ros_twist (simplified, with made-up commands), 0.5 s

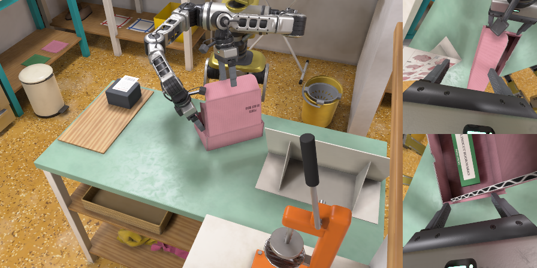R 542 -73 101, -22 35 -91, 85 53 0, 95. L 521 43 296, 28 19 -94, -80 -50 -34, 90. Base. Camera 1598 202 1062, -70 -17 -69, -22 98 -2

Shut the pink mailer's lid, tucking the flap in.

right_twist: {linear: {x: -0.001, y: 0.001, z: -0.001}, angular: {x: 0.00, y: 0.00, z: 0.00}}
right_gripper: {position: 0.095}
left_twist: {linear: {x: 0.008, y: -0.011, z: -0.005}, angular: {x: 0.00, y: 0.00, z: -0.01}}
left_gripper: {position: 0.090}
cmd_vel: {linear: {x: 0.000, y: 0.000}, angular: {z: 0.000}}
